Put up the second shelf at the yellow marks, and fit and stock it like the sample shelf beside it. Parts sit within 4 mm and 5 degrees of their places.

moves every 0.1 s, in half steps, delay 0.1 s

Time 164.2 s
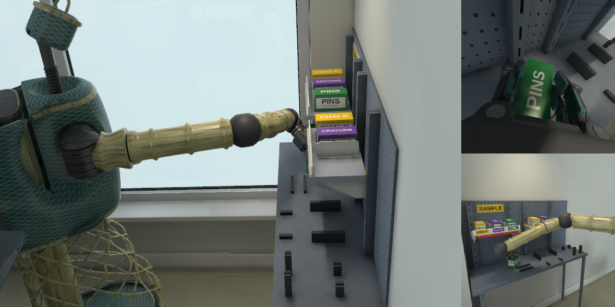C529 R564761699553555435423500437055e493686629

R415456451498482501500e495396426
R407458446498482501500e492416421
R406462444501482502500e485414425
R415458444501482502500e482420427
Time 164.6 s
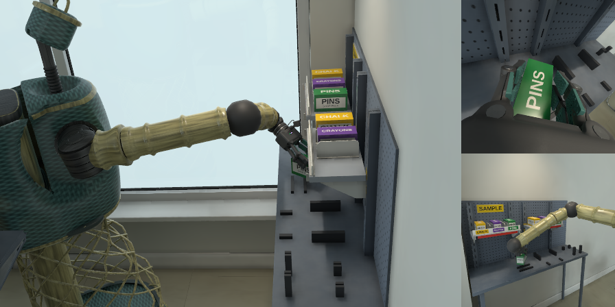C529 R546752689562554443433500426055e491666613

R420450443498482501500e480434419
R436438443498486501500
R457426440499488503500
R474414436499488503500
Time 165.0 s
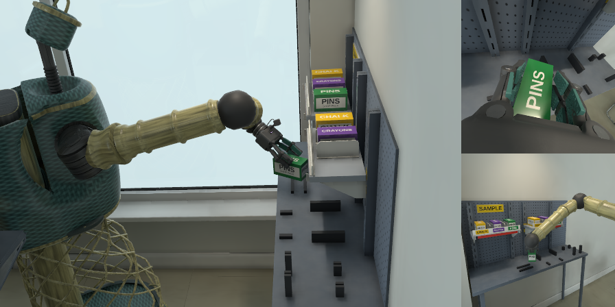C529 R531741677569554452443500418055e486653595

R480408435498486501500
R481404437500486500500
R484404438500488500500
R484404438500488500500
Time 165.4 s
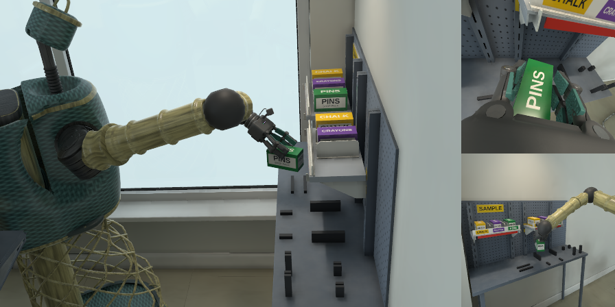C529 R527721663574554460453500412055e476643572

R484406438499488498500
R484404438499488498500
R482406439498486501500
R483406440498486501500
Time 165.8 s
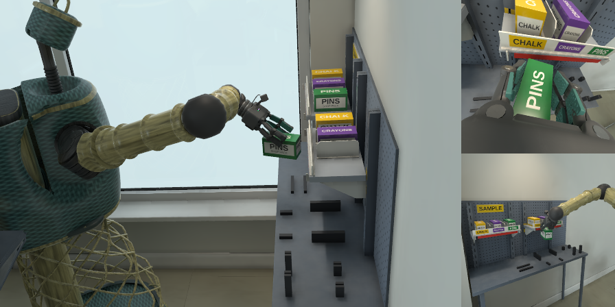C529 R524701650578554467461500408055e463640550

R486406438500488500500
R494412439500488500500
R506418436499490498500
R528426430499492498500
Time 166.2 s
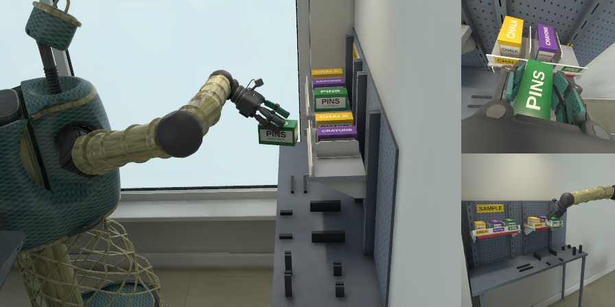C529 R522682636580554475471499404055e449643531

R546432428499494498500
R556438427500494500500e467542452
R560442429e475544459
R564456432499494498500e479536468
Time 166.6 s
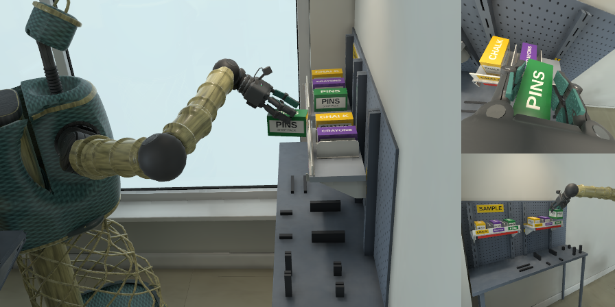C529 R532668620581555479476499403055e441652520

R567476437499492498500
R569506445501492497500
R575530453501490497500
R578546458499490498500
